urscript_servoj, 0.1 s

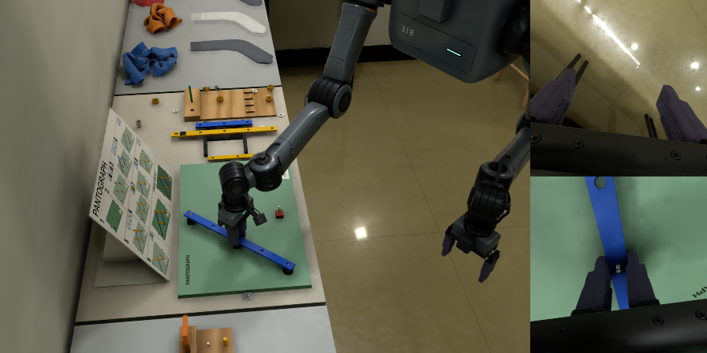R joints 28 -10 -6 54 39 -80 45, 562 -169 50, 0 -1 -100, 96 28 0, 21. L joints -31 -3 9 130 14 -99 -23, 242 308 128, 0 0 -100, 0 100 0, 94. Torso joints 536. Base. Camera 1179 676 1220, -48 -56 -67, -76 65 0
servoj([0.4842, -0.1704, -0.1117, 0.9394, 0.6883, -1.4043, 0.7869]) # right
rq_move(197) # right
servoj([-0.5476, -0.0540, 0.1572, 2.2690, 0.2365, -1.7244, -0.3960]) # left
rq_move(0) # left
set_torso([0.536])
set_base([0.000, 0.000, 0.0000])

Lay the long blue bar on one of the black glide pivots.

servoj([0.4876, -0.1772, -0.0924, 0.9148, 0.6732, -1.3771, 0.7914]) # right
rq_move(255) # right
